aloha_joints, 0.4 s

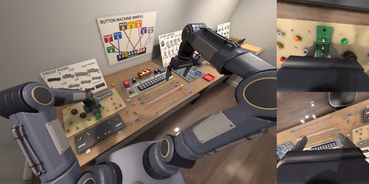R joints 25 2 19 82 -21 93 -8, 380 -367 355, 0 0 -100, 0 100 0, 110. L joints -12 46 -13 95 -17 41 30, 500 183 24, 0 1 -100, -25 97 1, 43. Torso joints 494. Base. Camera 47 -25 704, 62 -20 -76, -31 -95 0
[-0.201, 0.802, -0.224, 1.666, -0.299, 0.720, 0.526, 0.39, 0.439, 0.034, 0.326, 1.433, -0.358, 1.632, -0.144, 1.00, 0.494, 0.000, 0.000, 0.000]

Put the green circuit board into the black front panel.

[-0.267, 0.660, -0.236, 1.667, -0.276, 0.872, 0.576, 0.30, 0.439, 0.033, 0.326, 1.433, -0.358, 1.632, -0.144, 1.00, 0.494, 0.000, 0.000, -0.001]
